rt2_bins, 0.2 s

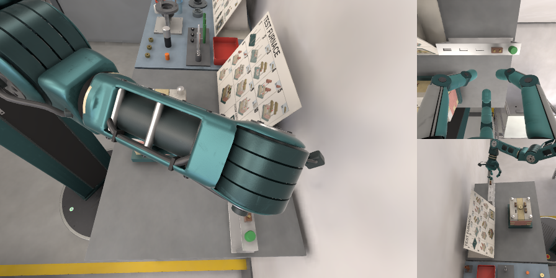R 600 124 216, -1 0 -100, 9 -100 0, 40, tips 0 -28 153, 25 14 153, -25 14 153. Base. Camera 608 -37 605, -26 47 -85, 83 56 5

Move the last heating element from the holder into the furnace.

0 130 128 128 128 128 128 185 128 128 128 128 128 128 128 128 128 128 128 128
